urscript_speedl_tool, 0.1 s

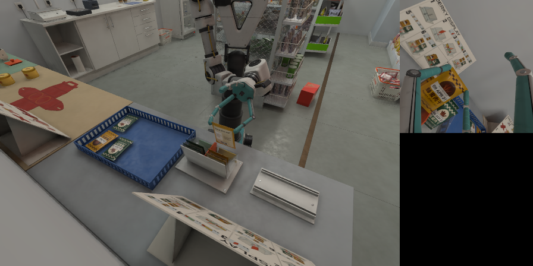R 61 358 446, -53 15 -84, -78 -47 41, 126, tips 0 -50 199, 95 55 195, -43 24 201. Base. Camera 617, -2 68 74, 100 3 0

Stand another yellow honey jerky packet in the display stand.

speedl(in_tool([-0.100, -0.049, 0.004, -0.18, 0.30, -0.07]), a=5)
rq_move(93)
set_thumb([0.000, 0.000, 0.000])
set_index([0.000, 0.000, 0.000])
set_middle([0.000, 0.000, 0.000])
set_base([0.000, 0.000, 0.00])
